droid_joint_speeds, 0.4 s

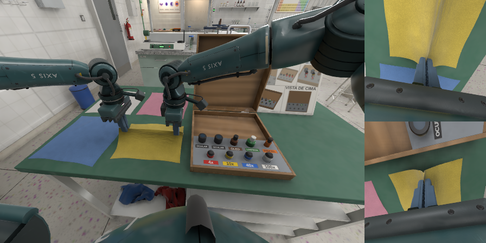R joints 121 -2 -119 83 -53 68 -21, 434 61 862, 1 0 -100, -100 -2 -1, 2. L joints 123 53 -122 109 -74 81 139, 432 260 862, 0 1 -100, -100 0 0, 2. Torso joints 243. Base. Head 6 40. Camera 114 8 1181, 76 8 -64, 10 -100 0

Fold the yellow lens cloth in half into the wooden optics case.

[0.16, 0.05, 0.13, -0.07, 0.06, 0.19, -0.05, 0.96, 0.22, -0.01, 0.07, -0.06, 0.13, 0.16, -0.04, 0.95, 0.003, 0.000, 0.000, 0.000, 0.00, 0.00]
